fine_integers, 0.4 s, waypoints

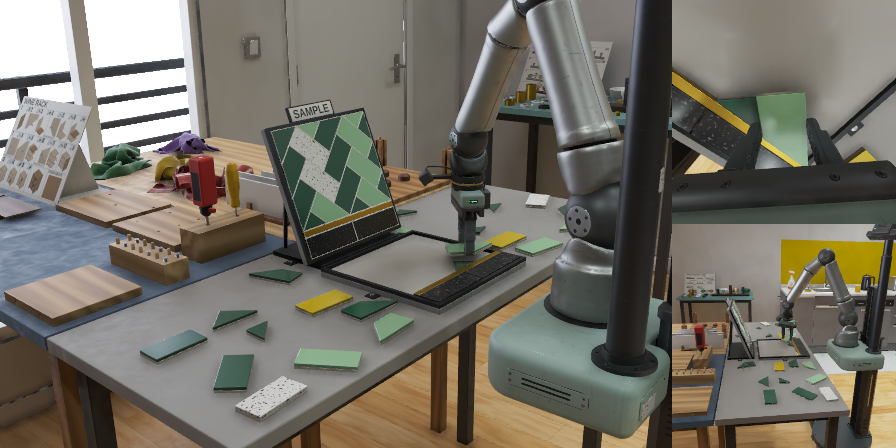R 384 -147 51, 0 0 -100, 70 -72 0, 50. Base. Camera -408 1122 581, 64 -70 -31, -74 -67 -3
38391,-14745,5099,-29091,-11830,-8,4990,0,0,0

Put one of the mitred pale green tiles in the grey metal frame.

38338,-14811,3935,-29104,-11806,-11,3999,2,23,0
